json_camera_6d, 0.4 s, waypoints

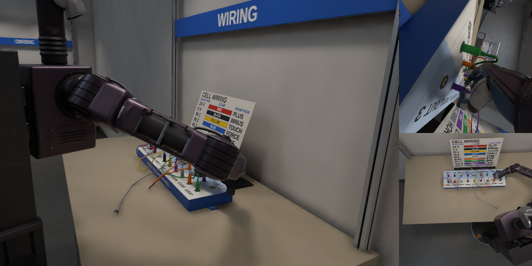R 16 151 1064, 3 23 97, -100 -4 4, 9, tips 14 24 91, 15 54 92, 6 37 60, -9 34 53, -18 33 47. Base. Camera 481, 3 -97 -25
{"arm": {"position": [0.016, 0.151, 1.064], "rotation": [-0.049, 0.971, -0.233, -0.998, -0.041, 0.040], "gripper": 0.009, "thumb": [0.014, 0.024, 0.091], "index": [0.015, 0.054, 0.092], "middle": [0.006, 0.037, 0.060], "ring": [-0.009, 0.034, 0.053], "little": [-0.018, 0.033, 0.047]}, "base": [0.000, 0.000, 0.000]}

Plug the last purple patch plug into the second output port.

{"arm": {"position": [0.016, 0.102, 1.016], "rotation": [-0.048, 0.971, -0.233, -0.998, -0.040, 0.039], "gripper": 0.015, "thumb": [0.014, 0.021, 0.091], "index": [0.014, 0.061, 0.092], "middle": [0.006, 0.037, 0.062], "ring": [-0.009, 0.034, 0.056], "little": [-0.018, 0.033, 0.049]}, "base": [0.000, 0.000, 0.000]}
